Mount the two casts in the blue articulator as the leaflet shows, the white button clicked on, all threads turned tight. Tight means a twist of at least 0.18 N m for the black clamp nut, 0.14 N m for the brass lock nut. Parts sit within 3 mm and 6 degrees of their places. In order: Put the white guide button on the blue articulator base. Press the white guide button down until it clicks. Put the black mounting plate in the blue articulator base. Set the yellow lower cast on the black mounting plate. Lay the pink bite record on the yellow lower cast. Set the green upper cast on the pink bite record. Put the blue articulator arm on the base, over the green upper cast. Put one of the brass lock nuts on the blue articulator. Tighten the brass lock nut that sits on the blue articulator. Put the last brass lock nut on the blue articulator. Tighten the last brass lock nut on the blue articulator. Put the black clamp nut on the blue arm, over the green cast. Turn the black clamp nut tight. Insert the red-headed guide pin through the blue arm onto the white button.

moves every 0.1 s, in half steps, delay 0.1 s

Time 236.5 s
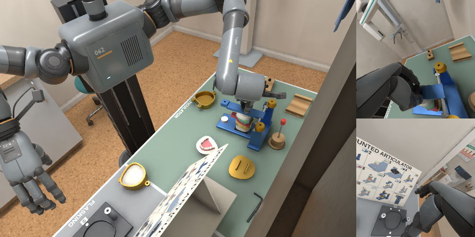C548 R409613313500600500549500413096t517487622i529606623m506607625r482607621e326563386 L539658397498600504490503401022t517472623i525435624m506433624r486457556e531585454

hold
L500504502
R502500500 Lt502483495i499507498m500508497
L500500502500498500500t500496499i500502499m500502499
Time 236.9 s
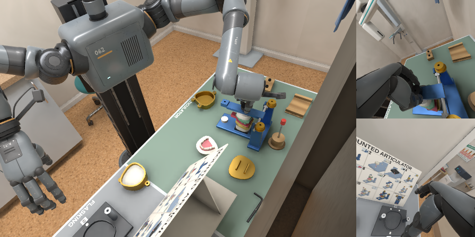C548 R410613313500600500549500413096t517487622i529606623m506607625r482607621e326563386 L539658397498600503489503401022t517472623i525434624m506433624r486457556e531585454

L500496502500494500500t500501500i500499500m500499500
L500496500500490500500t500501500i500499500m500499500
R498498502 L500498500500482500500t500501500i500498500m500498500
L500498500500462500500t500502500i500497500m500498500
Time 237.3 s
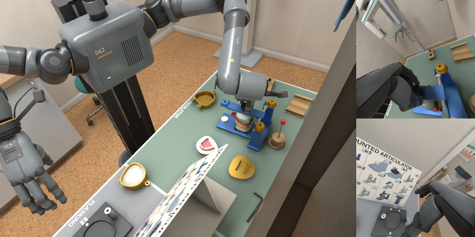C548 R410613313500600500549500413096t517487622i529606623m506607625r482607621e326564386 L539657397498600503495503400026t516475623i525433624m506431624r486457556e531585454

L502498500500438500500t500505500i500495500m500495500r500501503
L502500502500410500500r500502506e504510499
L503502504502392502500i500497500r500502508
L502500502500386502500m500500501e511498533
